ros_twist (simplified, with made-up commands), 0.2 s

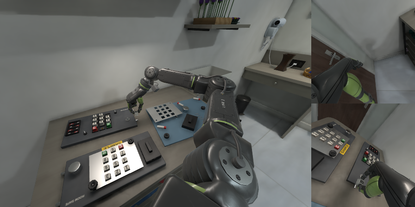R 438 -400 84, -1 0 -100, 60 80 -1, 5, tips 15 33 124, 15 62 125, 6 45 63, -10 42 56, -22 41 51. L 385 444 227, 0 0 -100, -100 0 0, 96, tips 15 12 123, 21 -106 124, 4 -106 125, -13 -107 122, -28 -104 102. Base. Head -54 35. Camera 71 -72 476, 48 -66 -58, -81 -58 0

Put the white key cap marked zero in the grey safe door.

right_twist: {linear: {x: 0.184, y: 0.260, z: 0.002}, angular: {x: 0.01, y: 0.01, z: 0.11}}
right_gripper: {position: 0.000}
right_thumb: {thumb_x: 0.000, thumb_y: 0.000, thumb_z: 0.000}
right_index: {index_x: 0.000, index_y: 0.000, index_z: 0.000}
right_middle: {middle_x: 0.000, middle_y: 0.000, middle_z: 0.000}
right_ring: {ring_x: 0.000, ring_y: 0.000, ring_z: 0.000}
right_little: {little_x: 0.000, little_y: 0.000, little_z: 0.000}
left_twist: {linear: {x: 0.003, y: 0.001, z: -0.002}, angular: {x: 0.00, y: 0.00, z: 0.00}}
left_gripper: {position: 0.096}
left_thumb: {thumb_x: 0.000, thumb_y: 0.000, thumb_z: 0.000}
left_index: {index_x: 0.000, index_y: 0.000, index_z: 0.000}
left_middle: {middle_x: 0.000, middle_y: 0.000, middle_z: 0.000}
left_ring: {ring_x: 0.000, ring_y: 0.000, ring_z: 0.000}
left_little: {little_x: 0.000, little_y: 0.000, little_z: 0.000}
cmd_vel: {linear: {x: 0.000, y: 0.000}, angular: {z: 0.00}}
head: {pan: 0.00, tilt: 0.00}
